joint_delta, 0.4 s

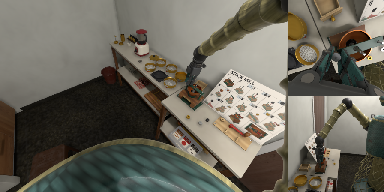R joints 128 -9 14 85 -9 -43 86, 827 -5 160, 0 0 -100, -90 -44 0, 23. Torso joints 735. Camera 120 33 729, 58 28 -77, 44 -90 0

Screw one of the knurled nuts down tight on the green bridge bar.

R514418403501689501887490
